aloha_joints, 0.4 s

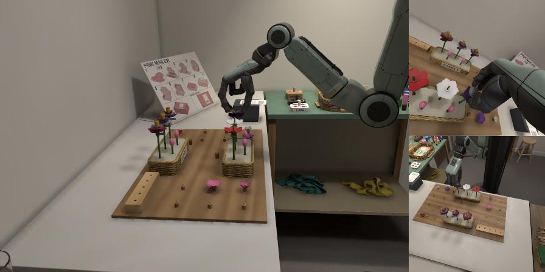R joints -22 4 128 -2 -92 2, 524 191 952, 5 2 -100, 94 33 5, 32, tips 20 30 149, 31 81 150, 9 81 150, -14 49 75. Torso joints 664. Base. Camera -197 1060 1261, 67 -66 -34, -72 -70 -4
[-0.378, 0.073, 2.229, -0.028, -1.602, 0.036, 0.28, 0.020, 0.030, 0.149, 0.031, 0.081, 0.150, 0.009, 0.081, 0.150, -0.014, 0.049, 0.075, 0.664, 0.000, 0.000, 0.000]

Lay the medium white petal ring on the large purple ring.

[-0.378, 0.067, 2.224, -0.027, -1.588, 0.036, 0.15, 0.019, 0.032, 0.149, 0.031, 0.080, 0.150, 0.009, 0.080, 0.150, -0.014, 0.049, 0.076, 0.664, 0.000, 0.000, 0.000]
